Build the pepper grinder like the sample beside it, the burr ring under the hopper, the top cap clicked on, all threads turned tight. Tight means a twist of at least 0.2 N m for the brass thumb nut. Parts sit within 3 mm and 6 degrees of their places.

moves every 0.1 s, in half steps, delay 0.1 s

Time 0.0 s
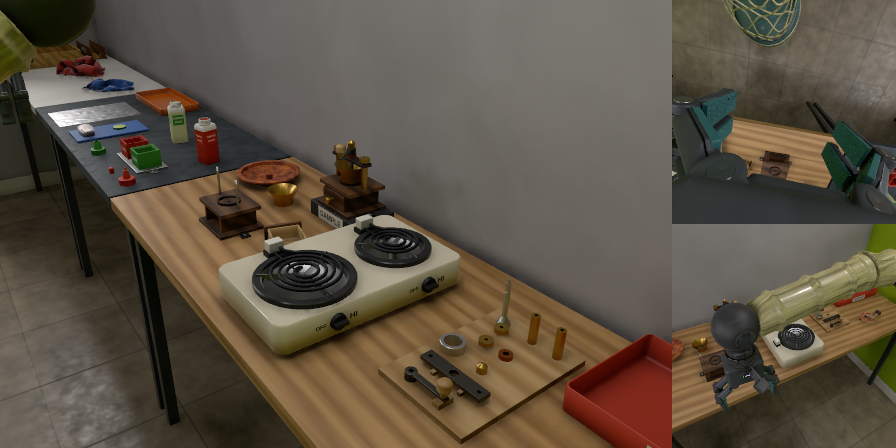C526 R352580515500600499451501587112e422518418

hold
B504500502
B513500506
B525500511
B536501516
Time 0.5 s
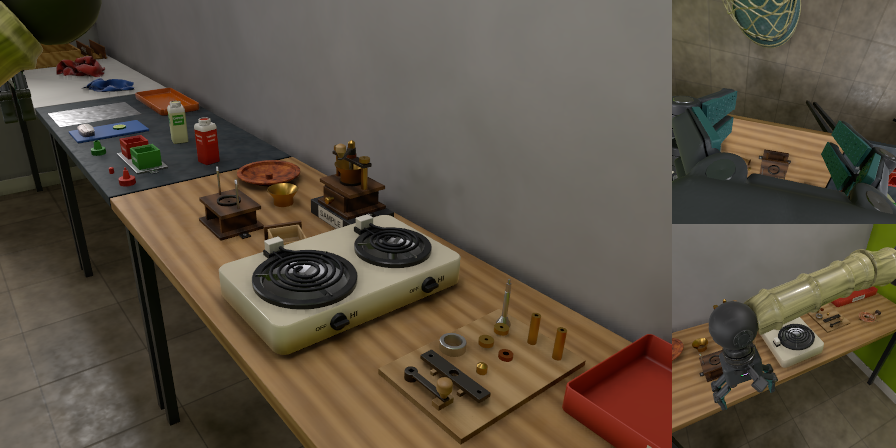C526 R355580519501600500450501586112e427518423

B546501521
B554501523
R499500502 B560501525
B562502528
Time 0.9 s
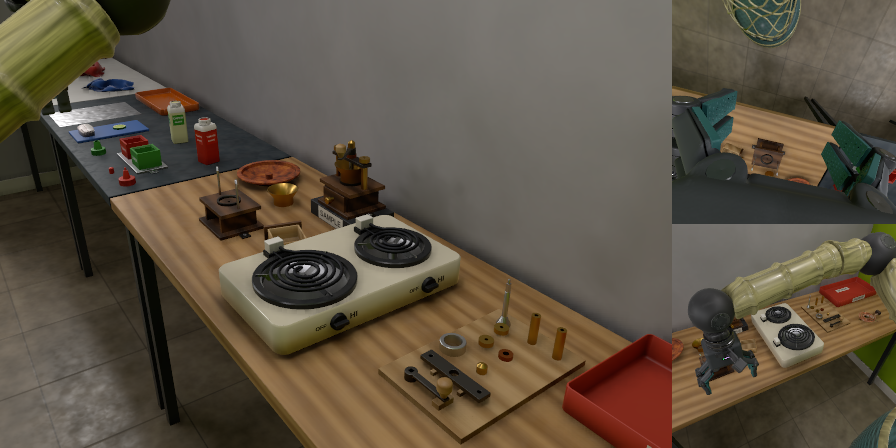C526 R366580535501600500444501583112e444518444

B562502528
B558501525
B552501521
B544501520
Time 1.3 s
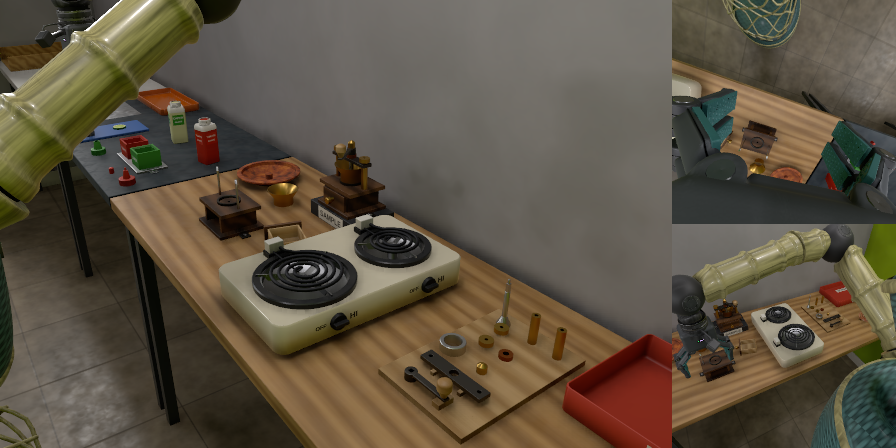C526 R376580554500600499438501578112e461518469

B534501515
R498500499 B522500509
hold
hold
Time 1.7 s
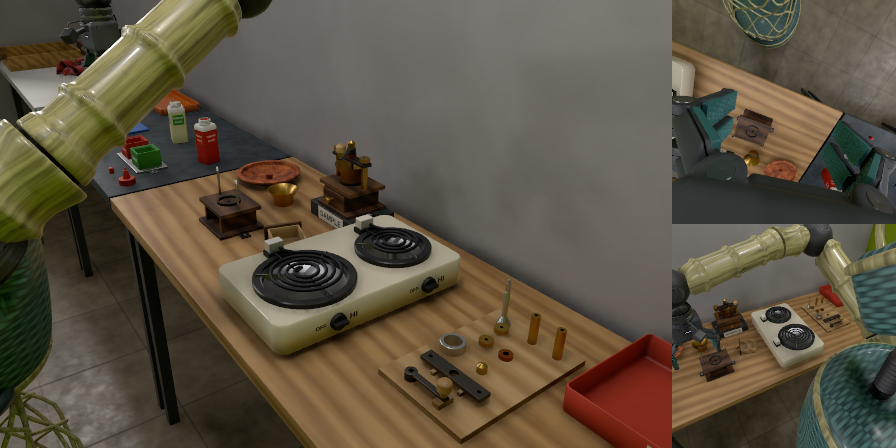C526 R381581562500600499435501576112e467518480

hold
hold
hold
hold
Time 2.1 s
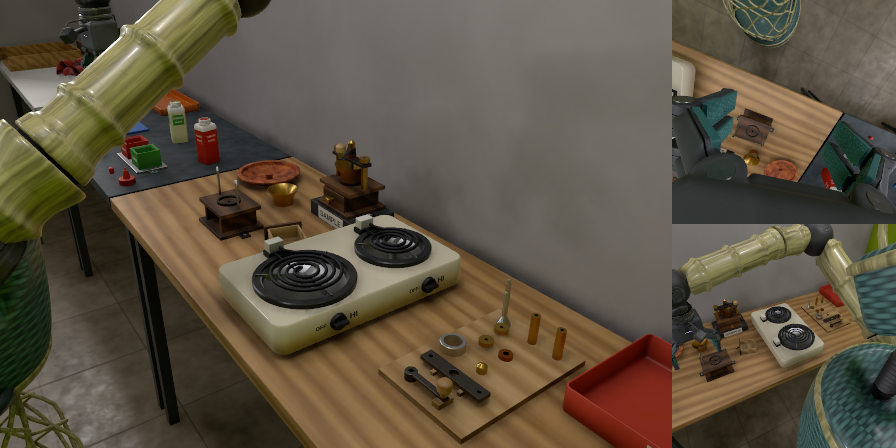C526 R380581562500600499435501576112e467518479

hold
hold
hold
hold
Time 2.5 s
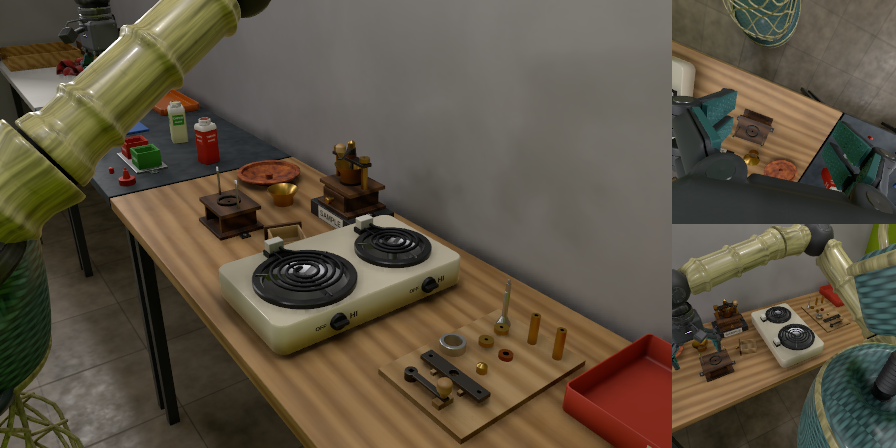C526 R380580561501600499435501576112e467518479

R521502487500502500460
R545506470500504500460
R574510455500506500460
R590514444500506500460
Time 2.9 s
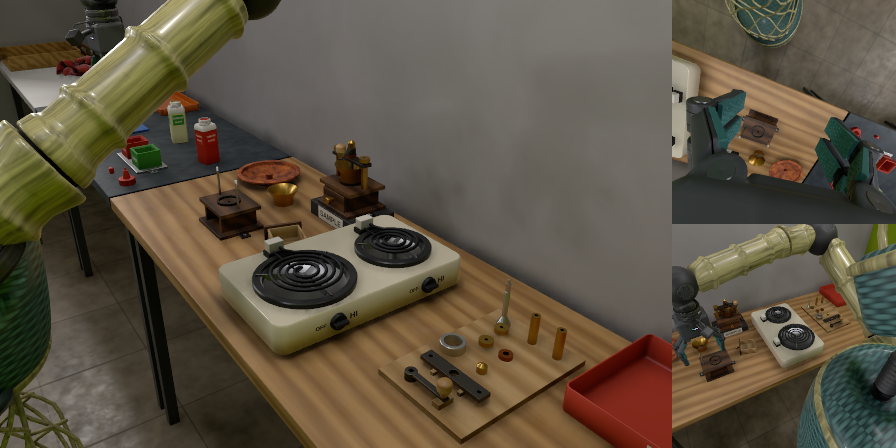C526 R389582556501600500437501578073e475519472

R599516439500506500500
R602518436500508500500
R606518434500508500500
R606520434498508499500
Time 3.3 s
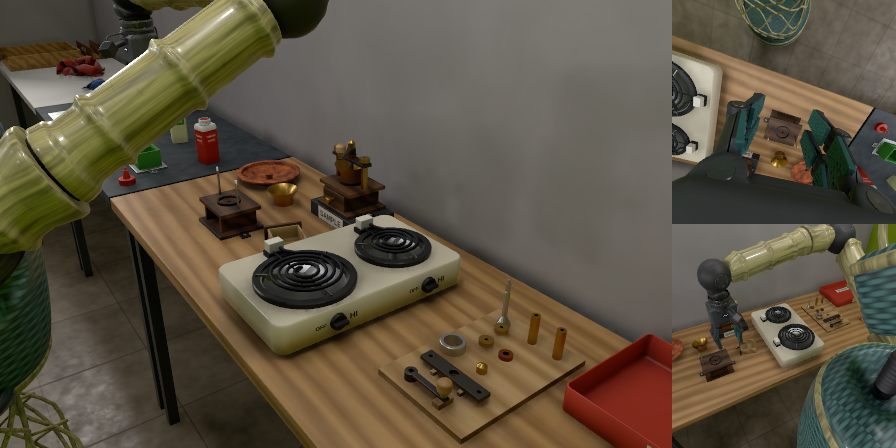C526 R411586542500600501441500581059e490524452

R605520436498508499500
R605520436498508499500
R606522434498508499500
R606522434498508499500
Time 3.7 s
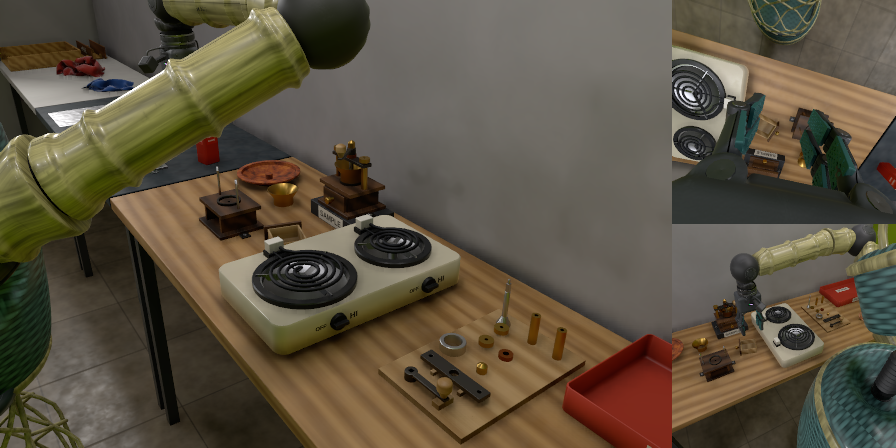C526 R434590528500600500446500584059e502530429

R605524436498508499500
R603524438500508500500
R605524436500508500500
R606526434498508499500e520546400
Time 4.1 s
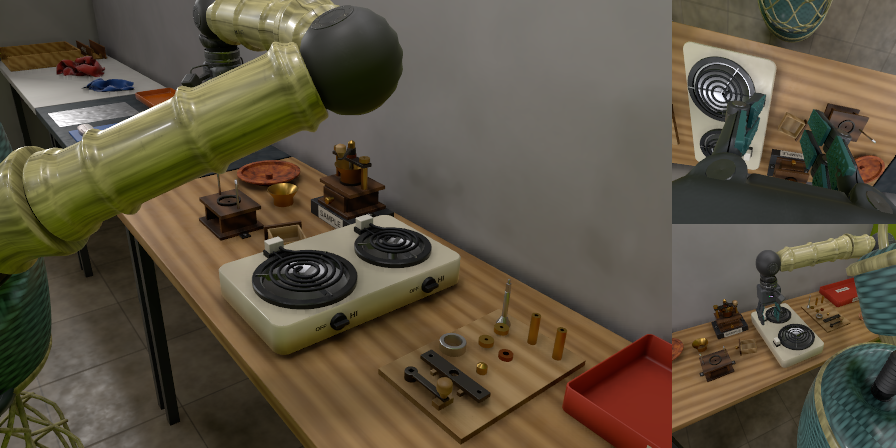C526 R459596512500600501452499588059e509538405

R605528436498508499500
R603530438498508499500
R603528438498508499500
R603528438500508497500
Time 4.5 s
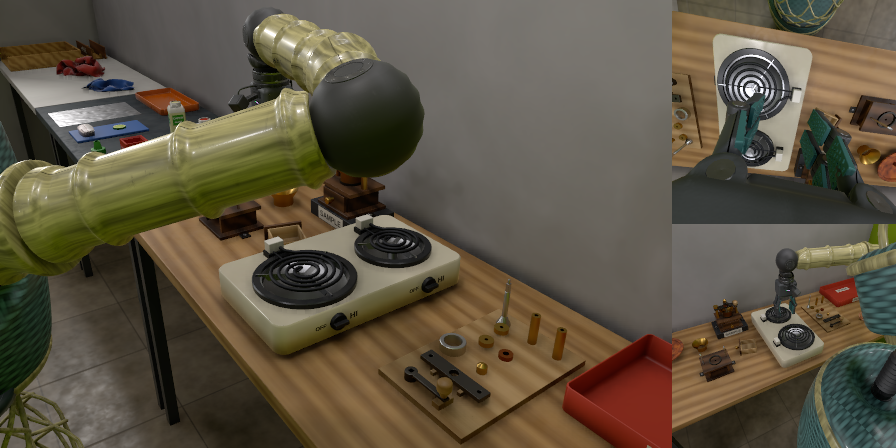C526 R479602500500600500457500590059e511548384

R603532438500508497500e496542417
R603534438498508499500e495546421
R602536436498508499500
R601538438498508499500
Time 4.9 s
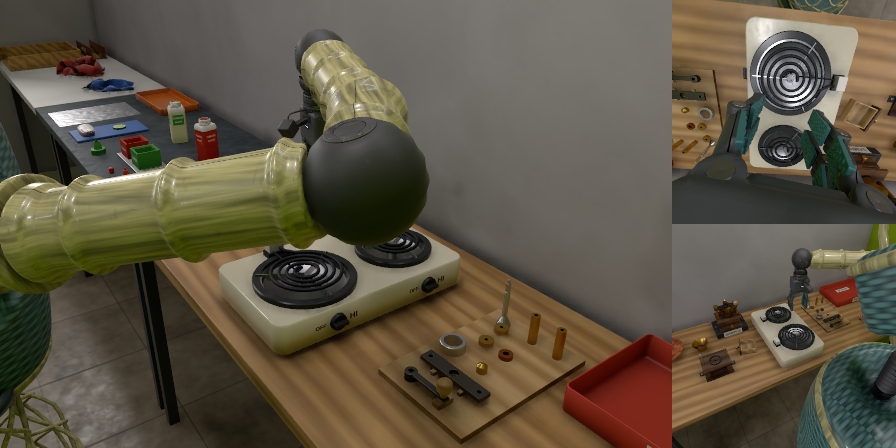C526 R504610485500600500463500593059e509557367

R599540439500506497500
R601542441500506497500
R601546441500508500500
R598550441500508500500e489536457
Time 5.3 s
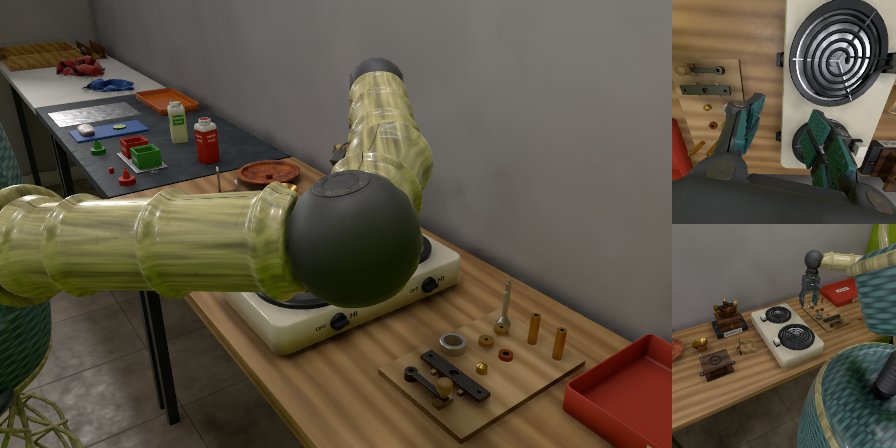C526 R523619473499600500467500594059e507564354

R594554443500508497500e491538464
R593562444500506497500
R589568449500506497500
R581576452500506497500
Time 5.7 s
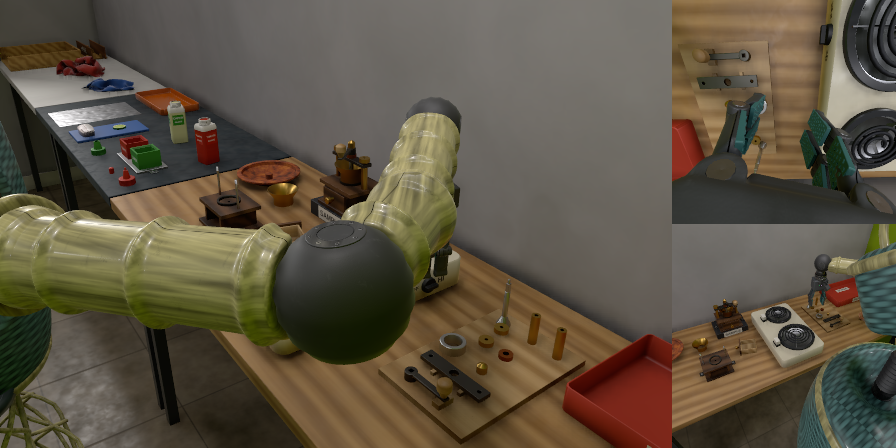C526 R543632461499600500472500596059e504571347

R563580464500504497500
R546580476500504497500
R527566486
R512546495
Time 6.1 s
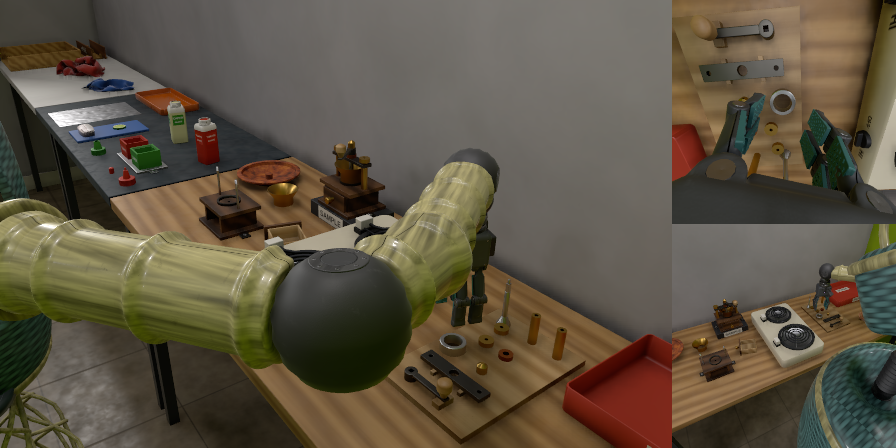C526 R554649454500600500475500597059e504576346

R504522498
R500506503
hold
R499498502500500500500
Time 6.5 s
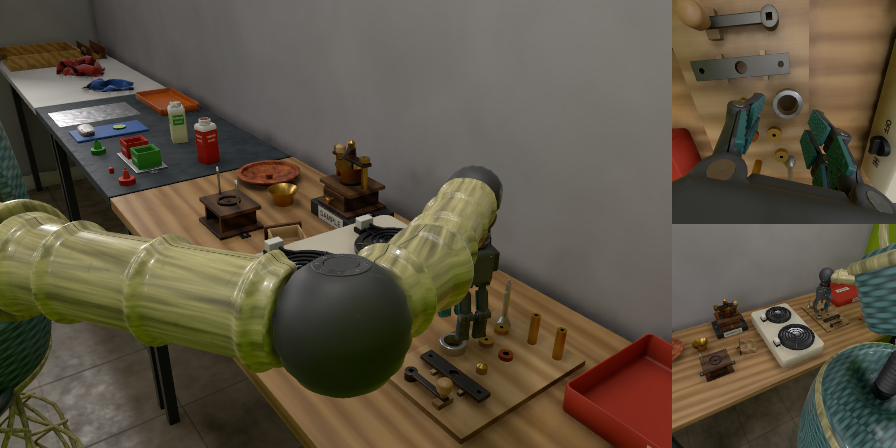C526 R554652454500600500475500597059e505577346

hold
hold
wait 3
R497496503
hold
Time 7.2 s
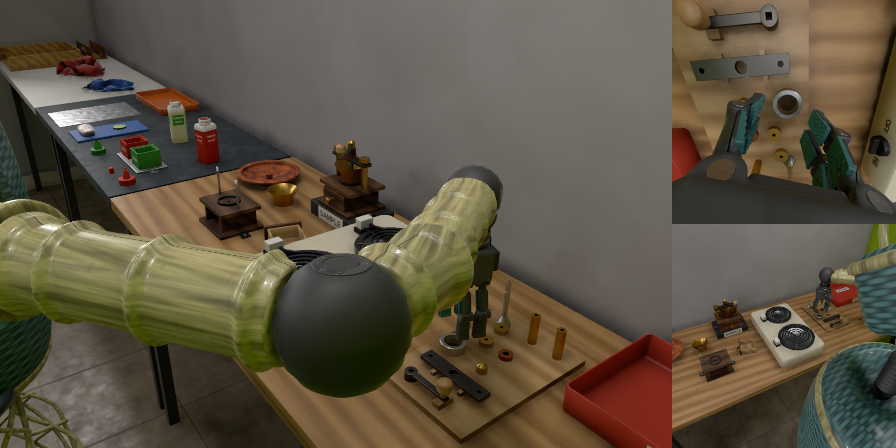C526 R554652454500600500475500597059e505577346

hold
hold
R487516500
R479530501
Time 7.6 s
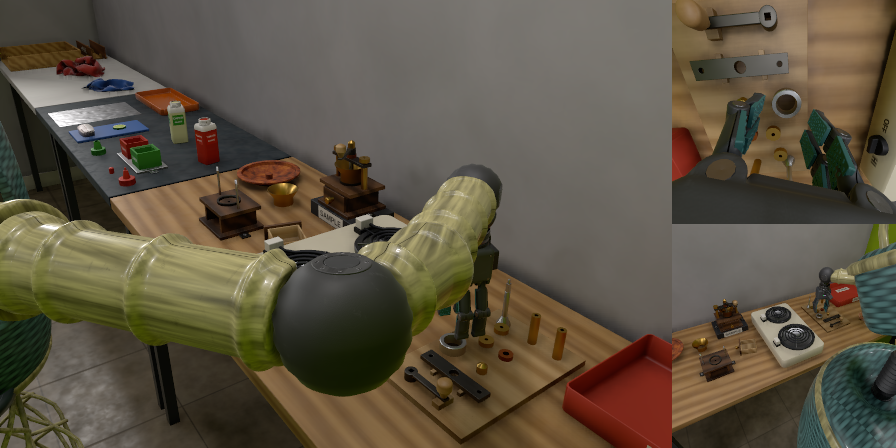C526 R553653454500600500475500597059e504577346

R484536500
R494534501
R497530500
R499522502
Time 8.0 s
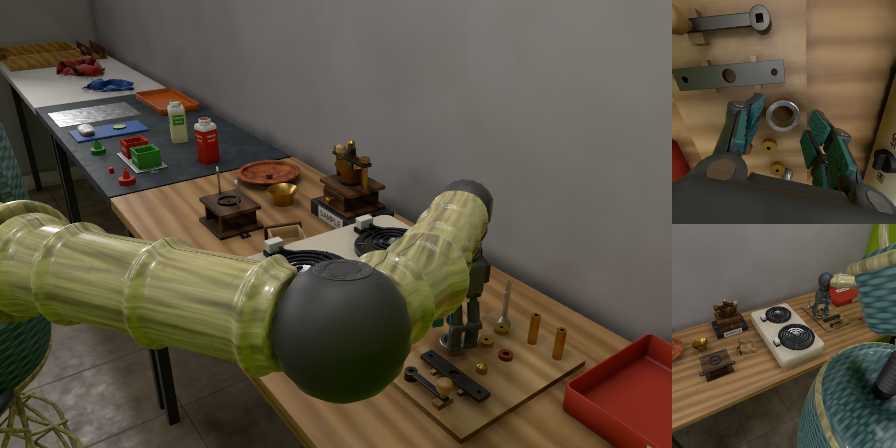C526 R552660454500600500475500597059e505578346

hold
R499500502
hold
hold
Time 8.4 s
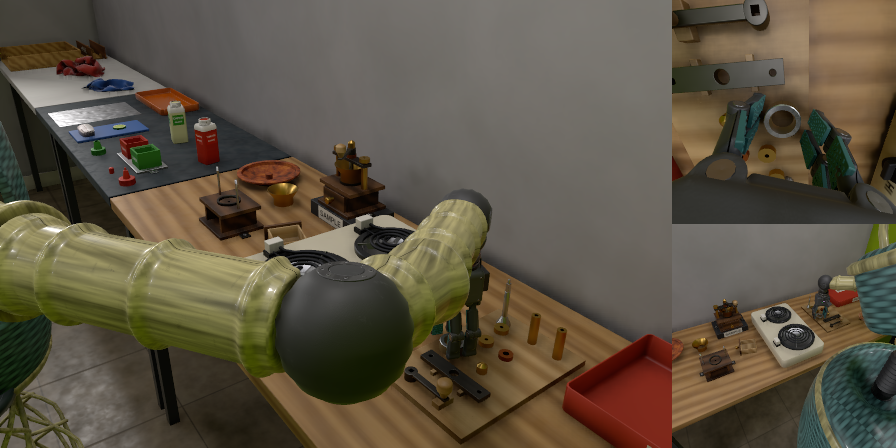C526 R552662454500600500475500597059e505579346

hold
R499498502500500500460
R497498500500500500460
R498500499500500500460
R500500500500500500490
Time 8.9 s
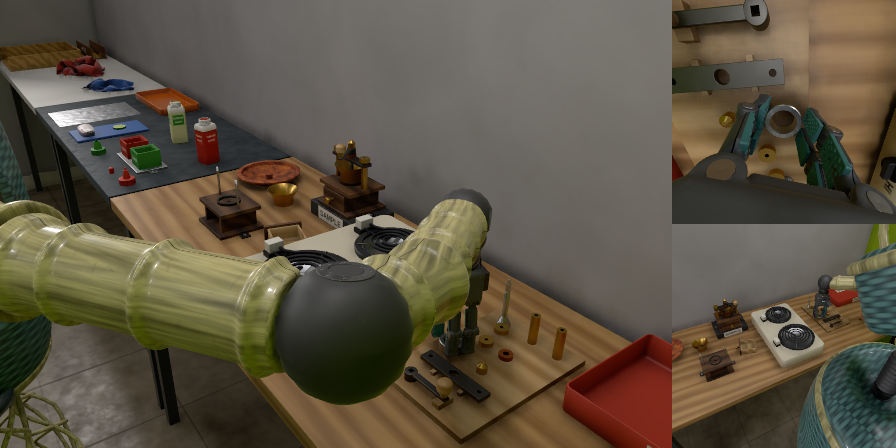C526 R551662454500600500475500597044e505579346

R500500500500500500490
R499500502500500500490
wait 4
R499474502e498502496
R495444506500502500500
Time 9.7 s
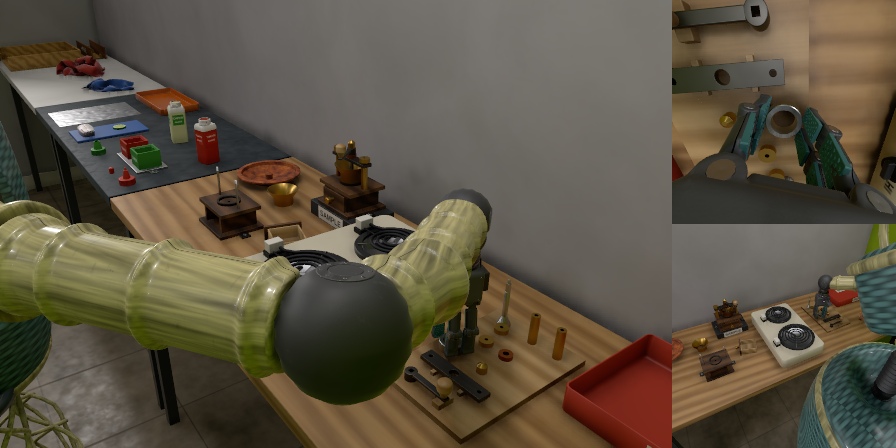C526 R552660454500600500475500597044e505579346

R483416517500504500500
R470402533500508500500
R452406551499514502500
R437418567499518502500
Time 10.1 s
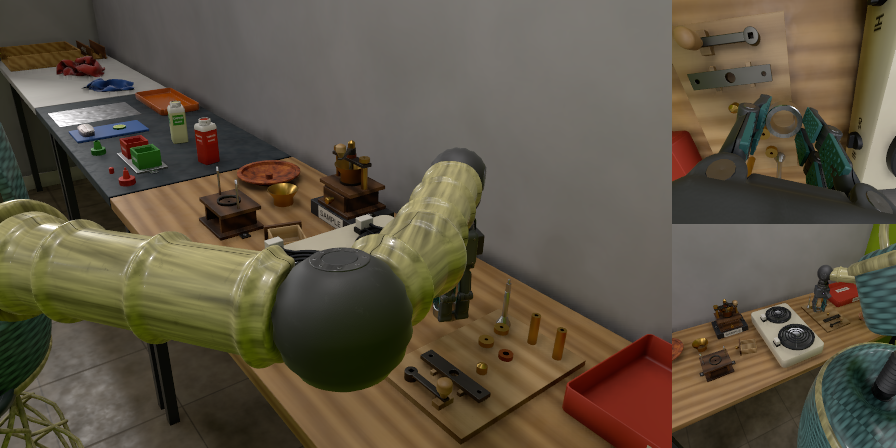C526 R546641460500600501481499598044e505573347

R428430581500520500500e517470548
R423440587500522500500e519474555
R419454589499524502500
R416460592500524503500
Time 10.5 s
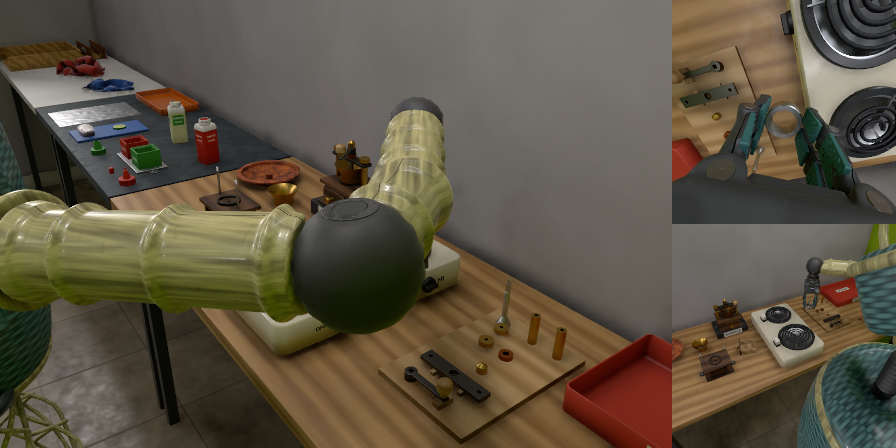C526 R527628480500600500500500600044e509567360

R416466592502524501500
R414470592502524501500
R414476592500524500500e516474588
R415478593500524500500
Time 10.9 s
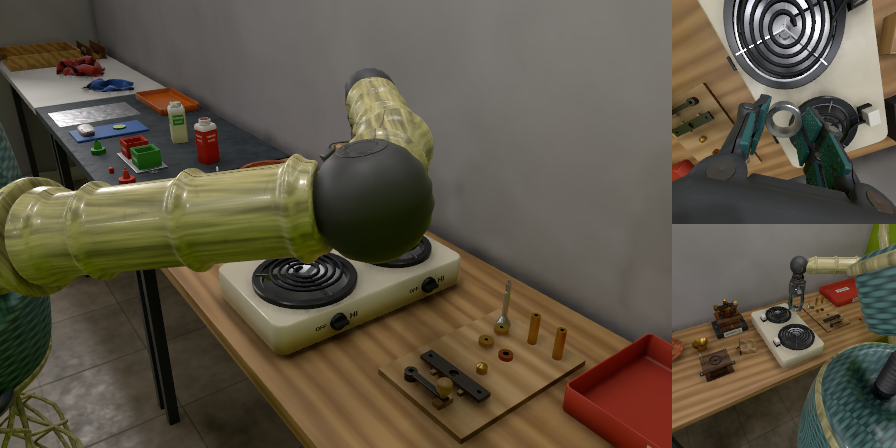C526 R511622497500600500516500599044e513560378

R414482595502524501500
R414484595502524501500
R412488594502524501500e500476601
R412490594502524501500e496480606
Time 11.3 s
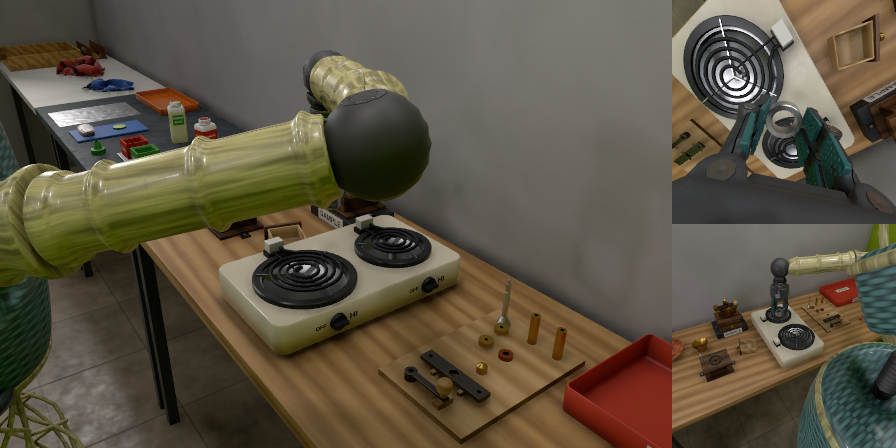C526 R493619518500600500534500594044e513553400

R415492593502526501500e490478606
R415492593500526500500e485478609
R412496594500524500500
R414500595503524500500
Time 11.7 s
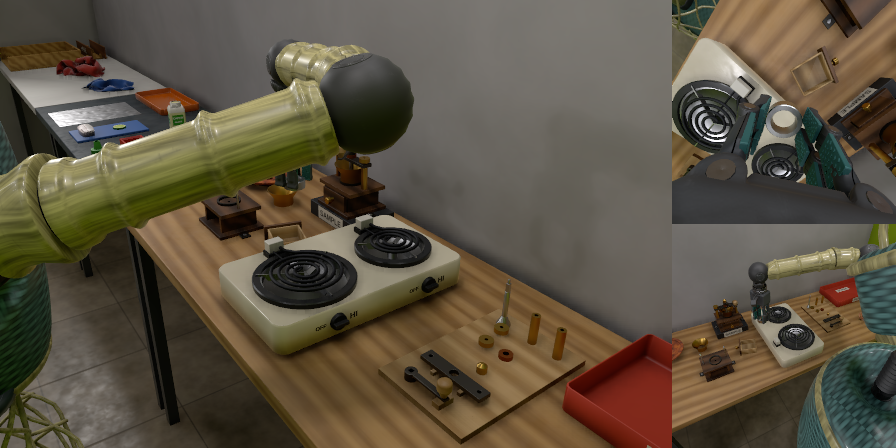C526 R472618540500600499553501585044e510548424

R414502595503524500500
R414504592502526501500
R414506592502526501500
R415510593502524501500e455500608
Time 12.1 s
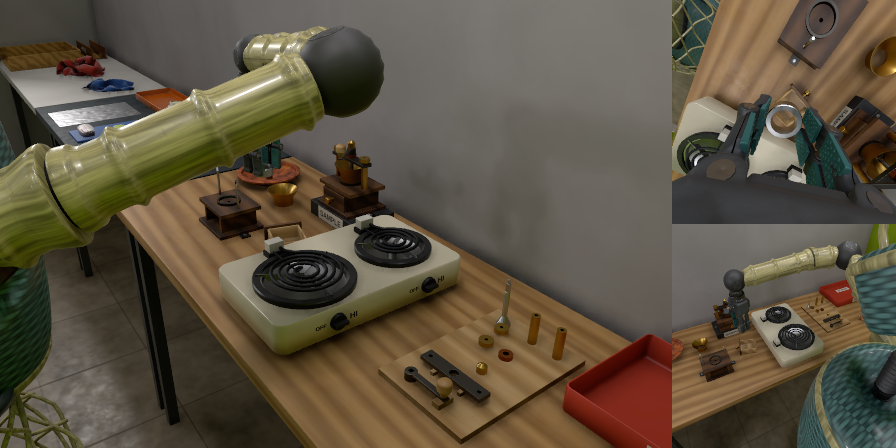C526 R454619560500600500568500573044e502545448

R415516593501524498500e451504607
R418520590501524498500
R425526581502522501500
R437530570502518501500
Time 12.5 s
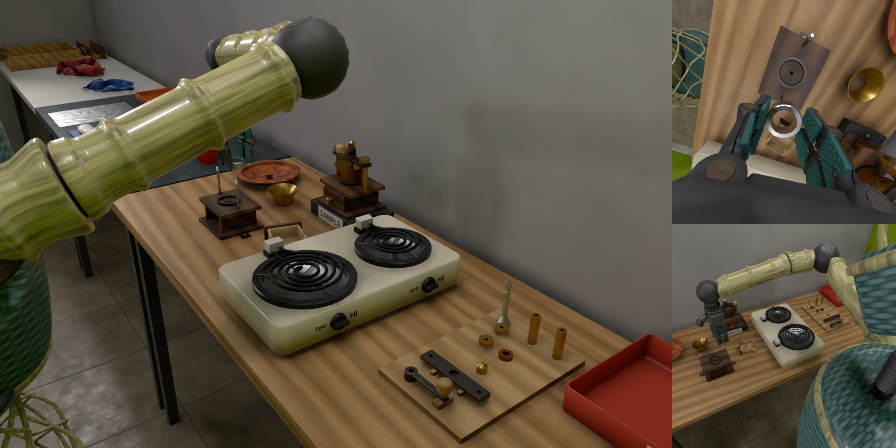C526 R438623577500600499578500562044e491546471

R458532548503512500500
R477530528503508500500
R491518511
R500506503
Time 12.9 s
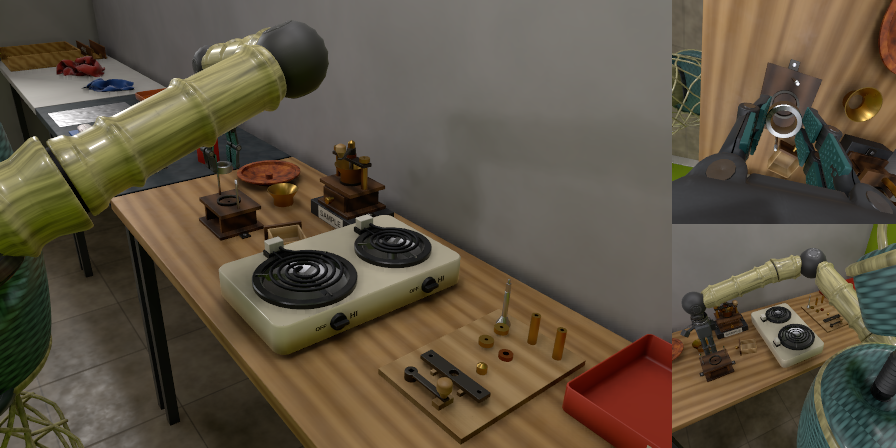C526 R432629584500600500582500557044e486549479

hold
hold
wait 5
R501500498
hold
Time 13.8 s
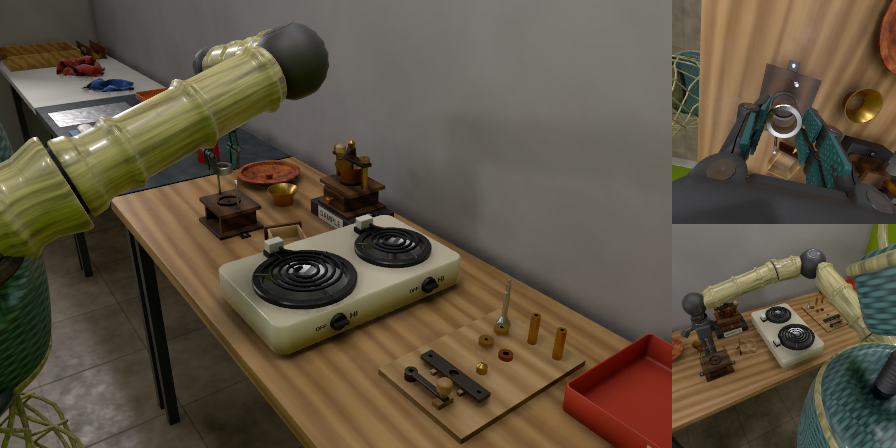C526 R432629584500600500582500557044e486549479

hold
hold
R505520497
R511542493
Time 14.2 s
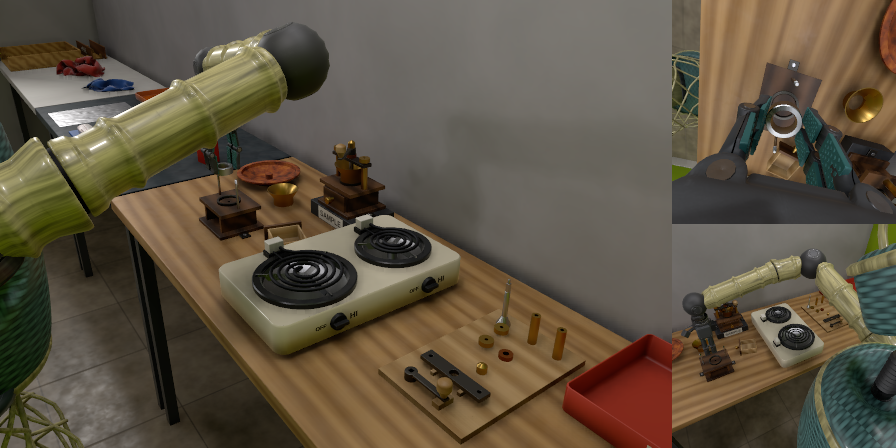C526 R432631584500600500582500557044e486550479

R511556493
R507558495
R500552497
R500540500
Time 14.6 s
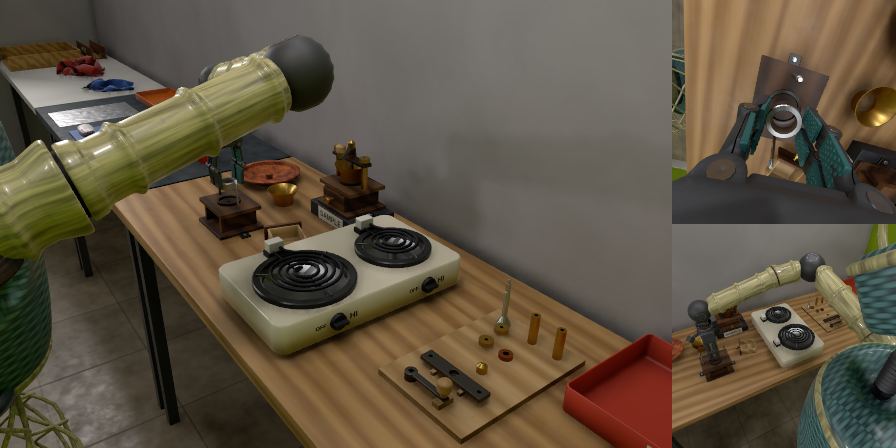C526 R434642583500600500582500557044e488556479

R500520500
R498506499
hold
hold
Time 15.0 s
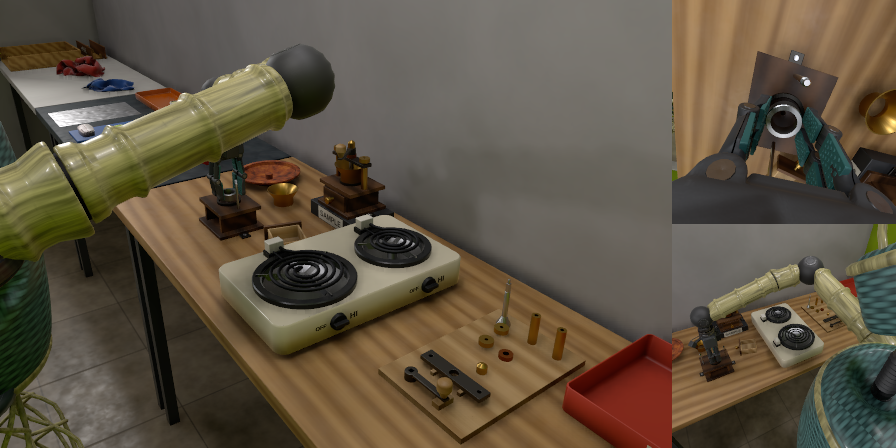C526 R434646583500600500582500557044e488557480

hold
R500500500
R500502500
R500504500
R500506500
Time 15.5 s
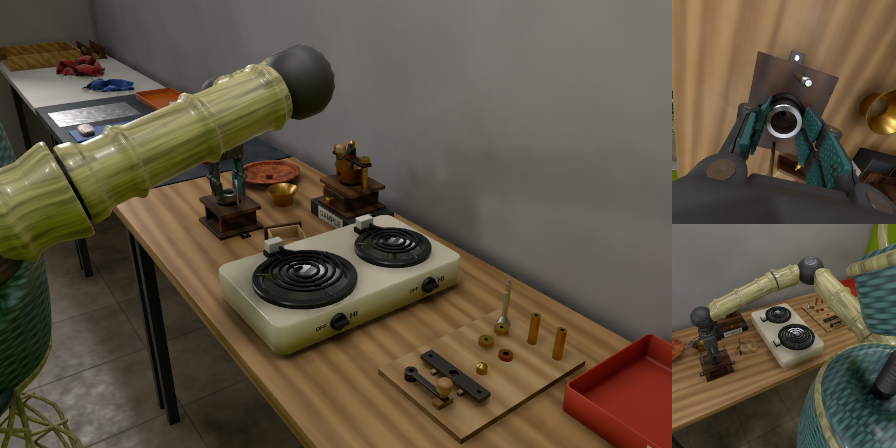C526 R434647583500600500582500557044e488557480

R500506500
R500506500
R500508500
R500508500
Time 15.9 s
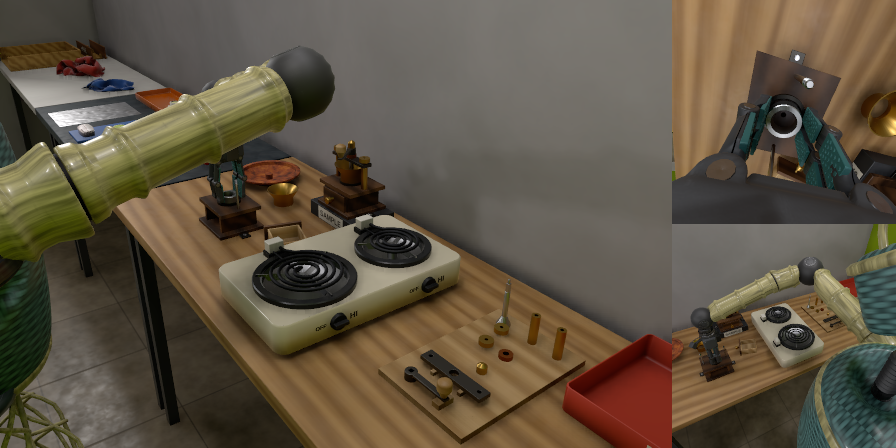C526 R434648583500600500582500557044e488558480

R500504500
R500500500
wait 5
R500500500500500500515
hold
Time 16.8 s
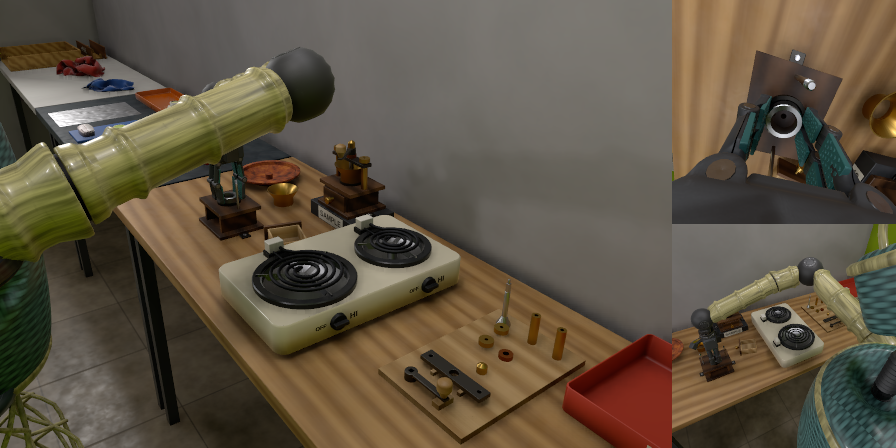C526 R434649583500600500582500557044e488558480

hold
hold
hold
hold
R501474498
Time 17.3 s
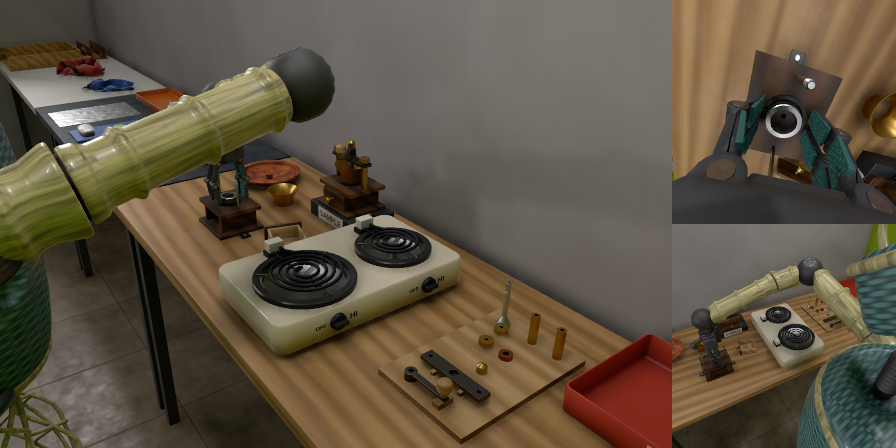C526 R434649583500600500582500557059e488558480

R504446495
R516422487
R530414473
R556418458
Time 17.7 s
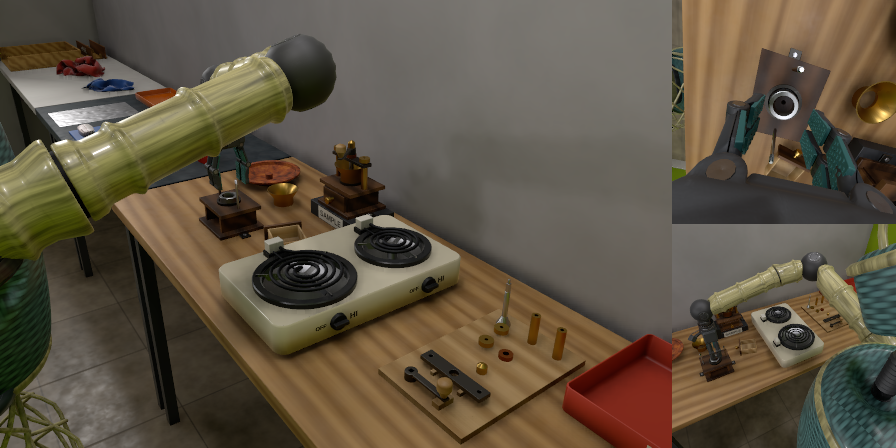C526 R437634580500600501582499557059e490550474

R573430443
R585446435
R590460429
R592472426
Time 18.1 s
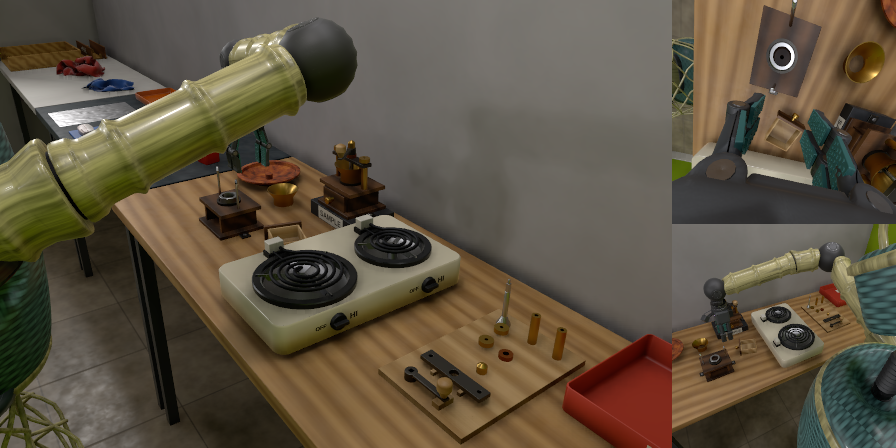C526 R455622567500600501582499557059e499544456

R595478426
R597484427e535506410
R595488426e533510410
R595494426e528510409
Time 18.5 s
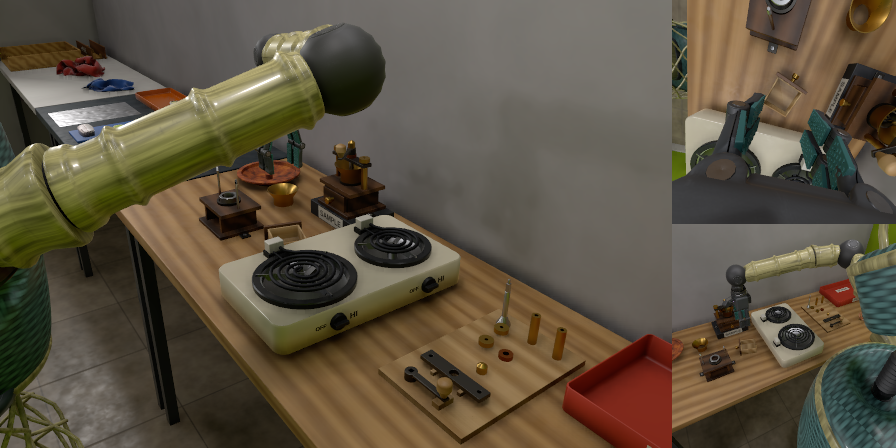C526 R475618551500600501582500557059e507545435

R595496426498500499500e523508410
R595498426e520514413
R595500426
R596504424
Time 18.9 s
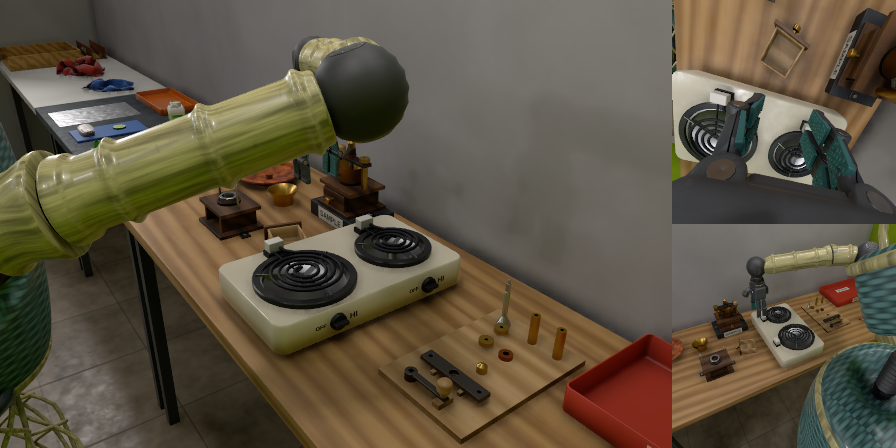C526 R496617534500600501582500557059e511548415

R596506424
R595506426
R594508427
R594510427e503522430
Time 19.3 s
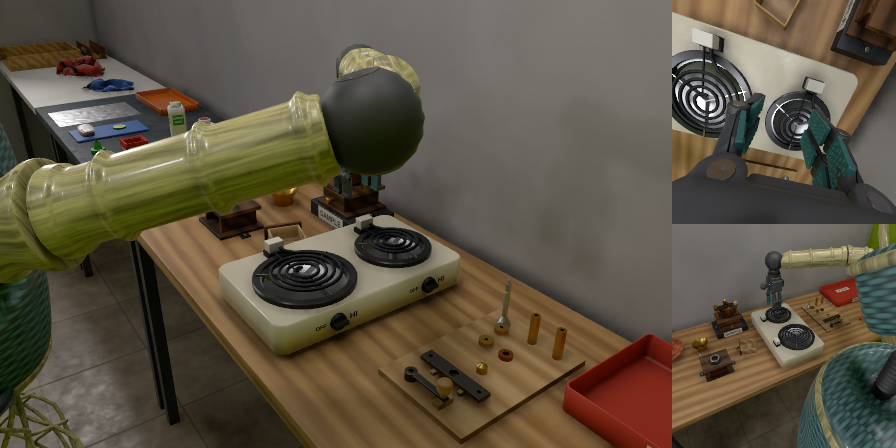C526 R517619518499600501582500557059e513551398

R595510426e502526434
R595512426e500522440
R592514426e499522445
R592516426
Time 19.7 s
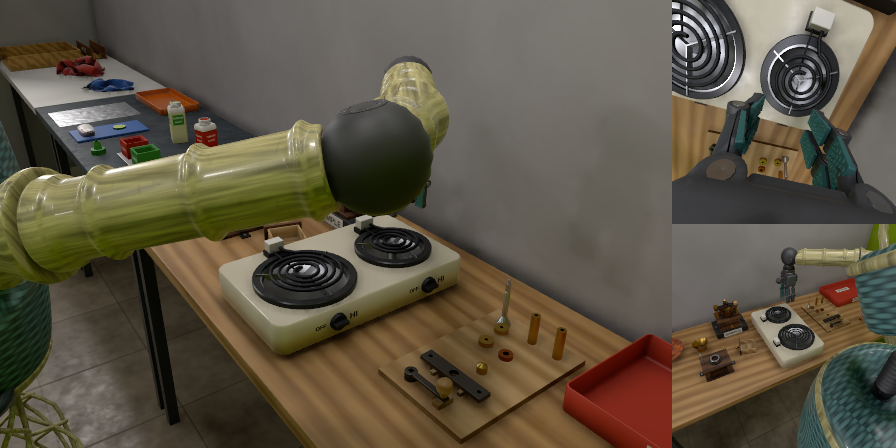C526 R540622500499600501582500557059e513557384

R592518426
R594520427
R594522427
R591524427
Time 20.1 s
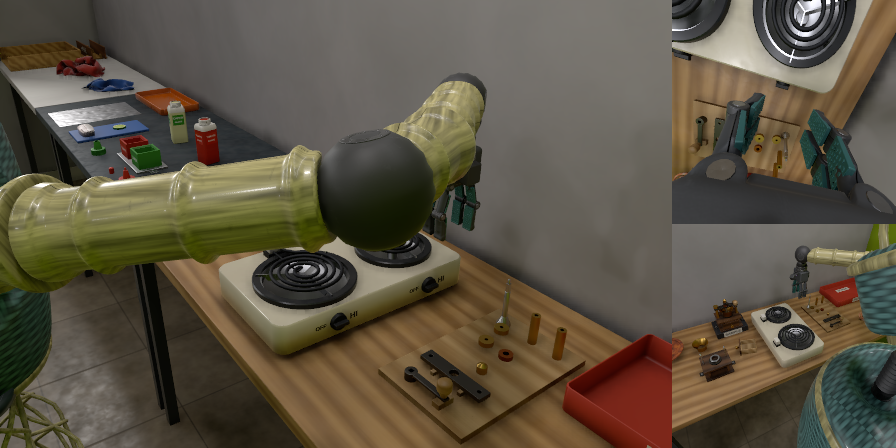C526 R558626486499600501582500557059e512561375

R590526429
R581526437
R567526447e502522488
R547526461
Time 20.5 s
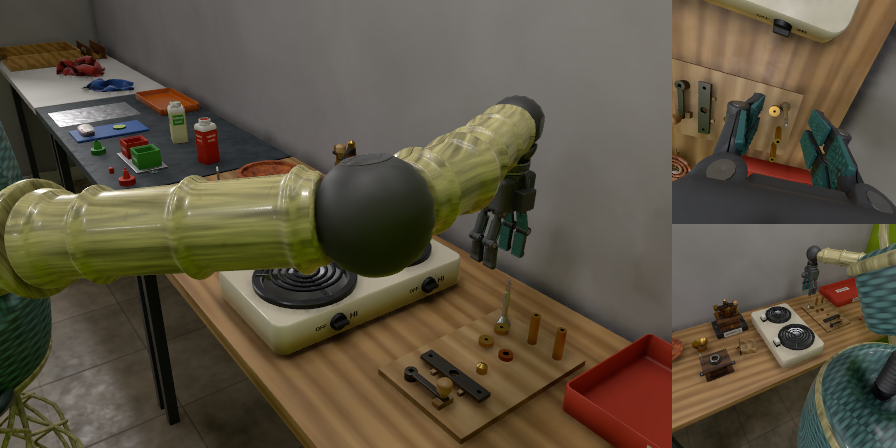C526 R576632472499600501582501557059e512565371

R530522476
R513512490
hold
R499498502
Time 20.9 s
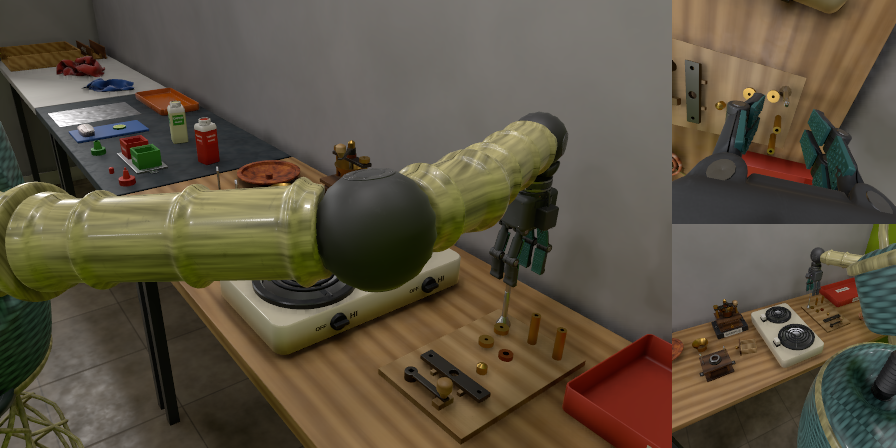C526 R581636469499600500582500557059e512567370

hold
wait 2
R497498503
R496496505
hold
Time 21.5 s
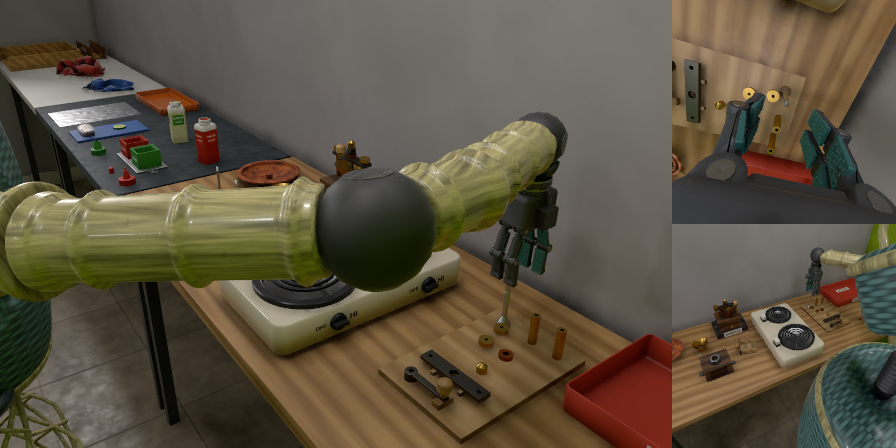C526 R580636469500600500582500557059e512567370

hold
hold
R497500500498500499471
hold
hold
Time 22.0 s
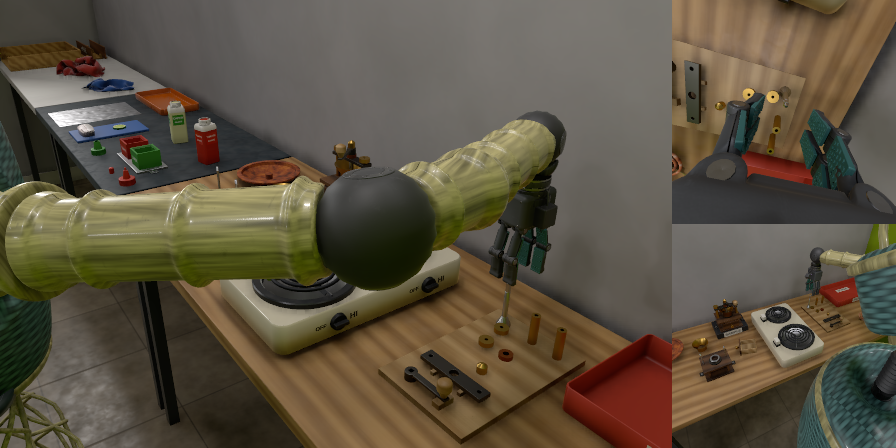C526 R580636469500600500582500557036e512566370

hold
hold
hold
R498516499
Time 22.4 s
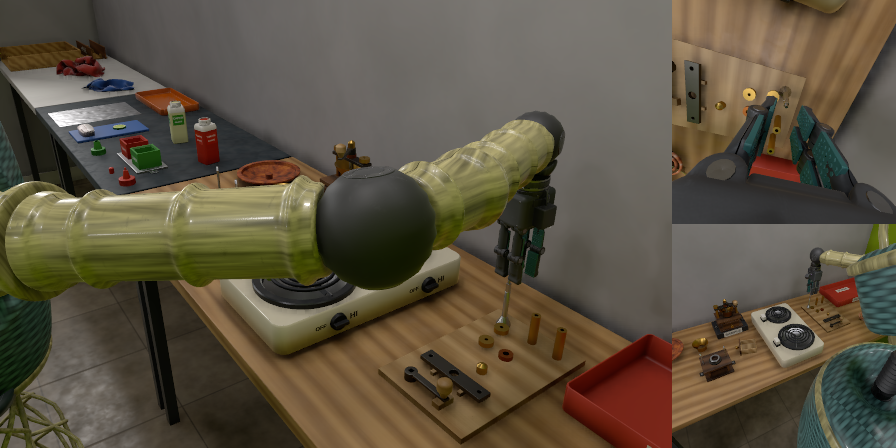C526 R580636469500600500582500557030e512566370

R500534497
R500538497
R500532500
R499526502
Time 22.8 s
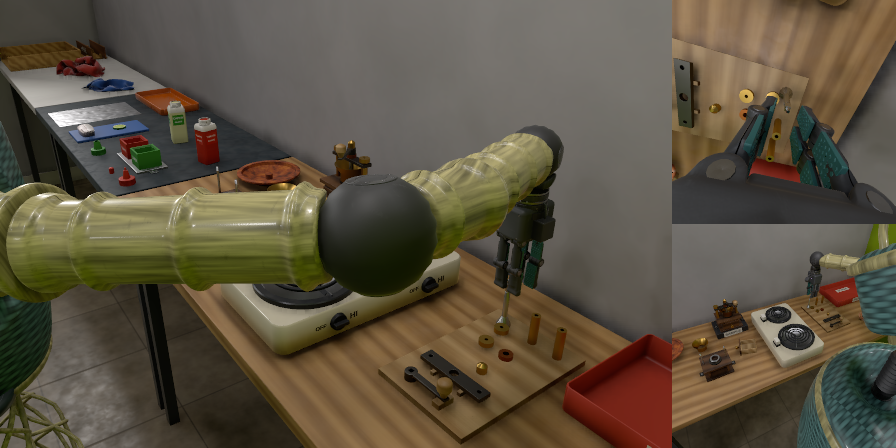C526 R580643468500600500582500557030e513569370

R499518502
R497508500
hold
hold
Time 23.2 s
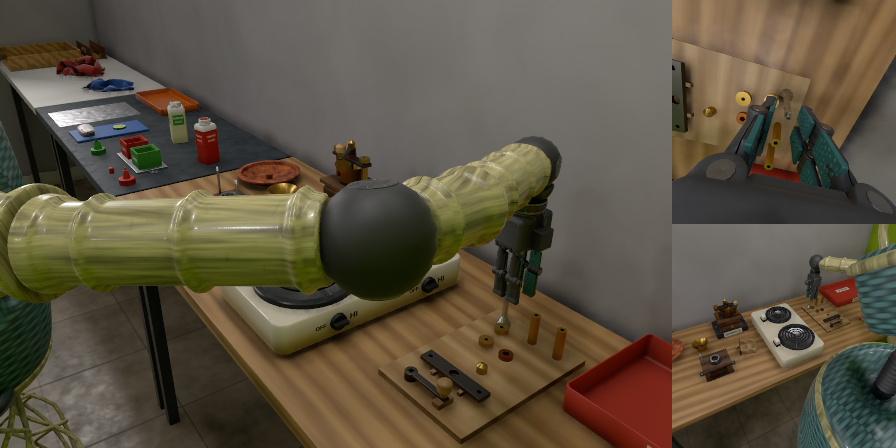C526 R580646468500600500582500557030e513570370

hold
hold
R500498500500500500470
hold
hold
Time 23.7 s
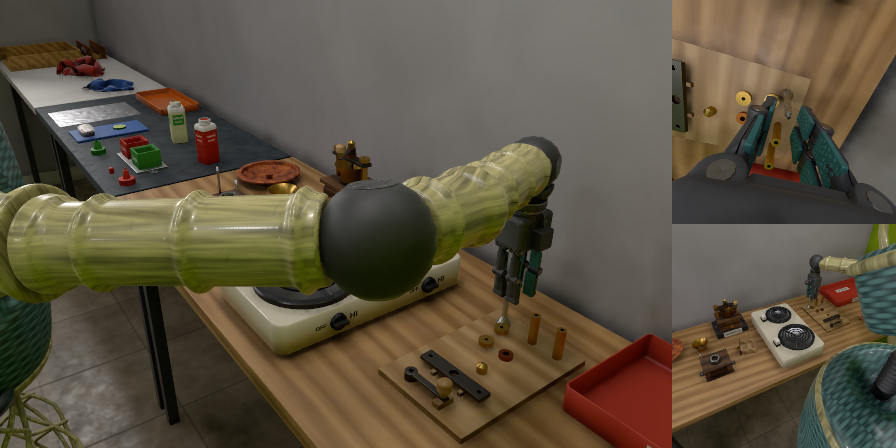C526 R580645468500600500582500557018e513570370

hold
hold
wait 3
R496472502
R492444506
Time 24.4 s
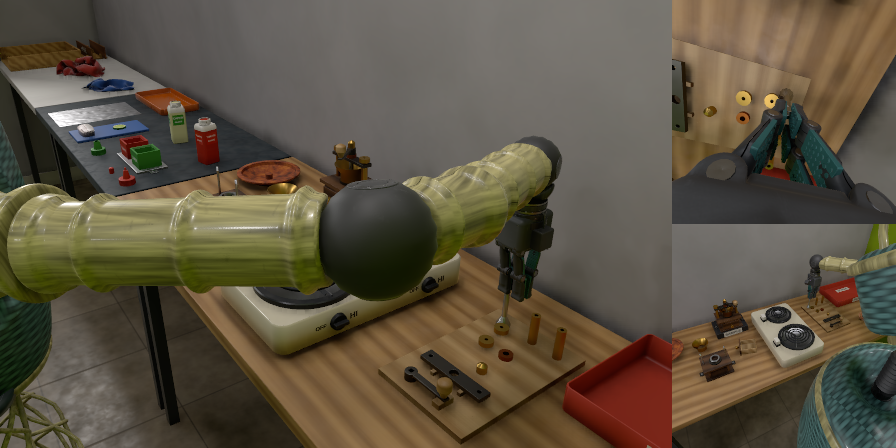C526 R580644468500600500582500557006e513569370

R476418519
R455410536
R435412550
R421424562e497472513
